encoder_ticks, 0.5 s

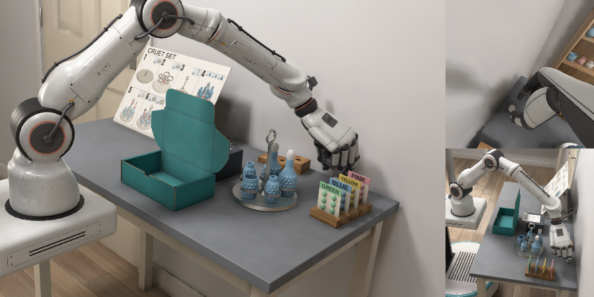R joints 20 39 81 -56 42 89, 770 -333 856, 31 4 -95, 14 -99 0, 21, tips 22 36 177, 22 96 178, 9 62 105, -14 57 93, -30 55 84. Torso joints 426. Base. Camera -476 -986 1388, 71 62 -35, 68 -73 8
2275,2490,2967,1412,2521,3065,21,22,36,177,22,96,178,9,62,105,-14,57,93,-30,55,84,426,0,0,2048

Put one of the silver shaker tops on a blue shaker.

2273,2519,2954,1398,2510,3090,22,22,36,177,21,97,178,8,62,106,-14,58,94,-30,55,85,426,0,0,2048
